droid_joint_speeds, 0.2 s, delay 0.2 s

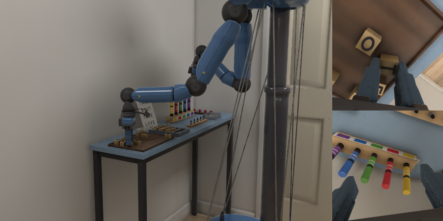R joints 26 -9 138 0 -110 -35, 372 -357 224, 29 -14 -95, -13 97 -19, 94. L joints 7 21 67 0 -88 3, 557 273 31, 0 0 -100, -17 99 0, 25. Torso joints 765. Base. Camera -67 2035 531, 24 -95 -18, -97 -24 0

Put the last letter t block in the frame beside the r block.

[0.00, 0.00, 0.00, 0.00, 0.00, 0.00, 0.00, -0.08, -0.09, 0.41, 0.00, -0.31, -0.14, 1.00, 0.000, 0.000, 0.000, 0.00]
